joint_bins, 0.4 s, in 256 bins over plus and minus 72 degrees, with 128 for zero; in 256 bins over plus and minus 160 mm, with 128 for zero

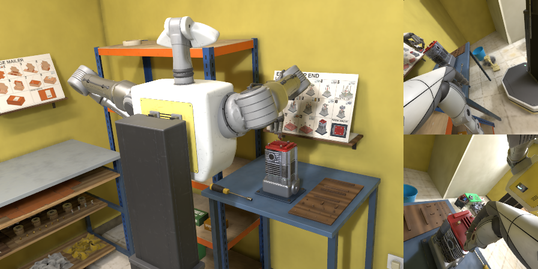R joints 94 11 -112 34 -51 113 6, 616 -25 251, -7 -6 -100, -88 -48 9, 0, tips 18 43 122, 19 61 124, 7 49 68, -12 46 60. L joints 17 102 -67 141 80 -16 -36, 311 360 117, 0 0 -100, -30 95 0, 74, tips 9 10 133, 16 -112 134, 6 -47 81, -11 -43 72. Torso joints 875. Base. Camera -827 -788 817, 73 61 -31, 62 -78 -8

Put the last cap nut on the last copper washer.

133 124 125 135 117 125 108 0 128 128 128 128 128 128 128 128 128 128 128 128 128 128 128 128 128 128 128 182 128 128 128 128 128 128 128 128 128 128 128 128 128 128 128 128
